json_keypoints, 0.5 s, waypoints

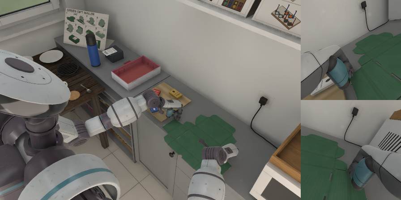R 776 -202 817, 21 11 -97, 94 -28 17, 0, tips 30 54 100, 26 59 153, 8 54 93. L 784 169 817, 14 -21 -97, -97 17 -17, 0, tips 30 -55 100, 26 -57 152, 8 -54 93. Base. Camera 6 -515 1958, 46 56 -69, 76 -64 -1
{"right": {"points": [750.3, -214.9, 934.0, 766.2, -198.7, 815.7, 785.0, -204.4, 819.2], "thumb": [30.0, 53.9, 100.0], "index": [25.9, 59.2, 153.4], "middle": [8.2, 54.3, 93.2]}, "left": {"points": [767.4, 193.9, 932.8, 774.3, 170.7, 814.8, 793.7, 167.3, 818.3], "thumb": [29.7, -54.6, 99.7], "index": [26.4, -56.7, 152.3], "middle": [8.2, -54.3, 93.0]}, "base": [0.0, 0.0, 0.000]}

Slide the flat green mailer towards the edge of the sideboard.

{"right": {"points": [724.9, -190.0, 933.0, 739.4, -173.4, 814.7, 758.6, -178.2, 818.0], "thumb": [30.1, 54.8, 99.7], "index": [25.7, 58.4, 152.8], "middle": [8.1, 54.2, 92.9]}, "left": {"points": [722.9, 218.3, 928.9, 729.7, 195.7, 810.8, 749.3, 193.3, 814.1], "thumb": [30.0, -54.7, 100.1], "index": [26.9, -54.2, 151.4], "middle": [8.9, -54.5, 93.5]}, "base": [-0.1, -0.1, 0.000]}
